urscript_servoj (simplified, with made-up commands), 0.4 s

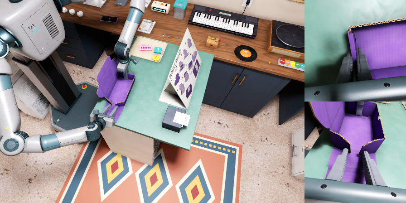R joints 43 45 -65 94 -62 55 -80, 523 -94 25, -13 86 -50, 99 15 0, 36. L joints 93 31 -126 118 -105 59 99, 484 153 19, 0 0 -100, 15 -99 0, 9. Torso joints 721. Base. Camera 982 -524 1101, -21 46 -86, 91 42 1
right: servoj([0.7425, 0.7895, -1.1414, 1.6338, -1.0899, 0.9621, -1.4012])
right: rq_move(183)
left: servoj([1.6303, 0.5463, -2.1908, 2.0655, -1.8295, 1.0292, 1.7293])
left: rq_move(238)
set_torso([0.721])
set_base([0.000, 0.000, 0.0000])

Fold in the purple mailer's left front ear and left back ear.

right: servoj([0.7633, 0.7334, -1.1880, 1.6758, -1.1568, 0.8910, -1.3067])
right: rq_move(195)
left: servoj([1.6297, 0.5462, -2.1908, 2.0635, -1.8284, 1.0286, 1.7306])
left: rq_move(255)
set_torso([0.719])
set_base([0.000, 0.000, -0.0003])
